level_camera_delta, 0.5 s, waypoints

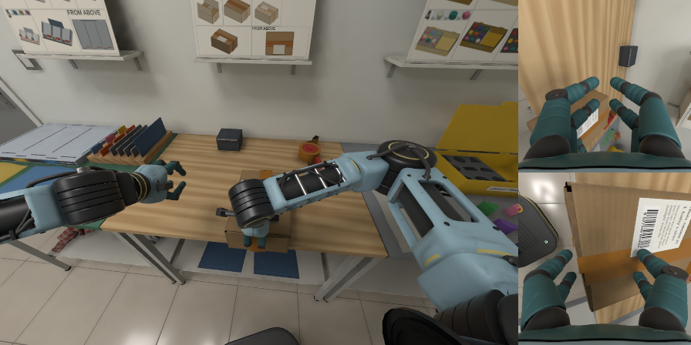R -2 449 262, 5 93 36, 12 -37 92, 87, tips 19 -51 131, 19 51 131, -19 51 131, -19 -52 131. L -229 338 337, 8 61 79, 6 -79 61, 14, tips 19 15 131, 19 -15 131, -19 -15 131, -19 15 131. Base. Head -14 43. Camera 557, 0 68 73, 100 0 0

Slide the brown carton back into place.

R502500520498500500501t500500500i500500500m500500500r500499500 L500500500500500500499t500501500i500500500m500500500r500500500 B499500500
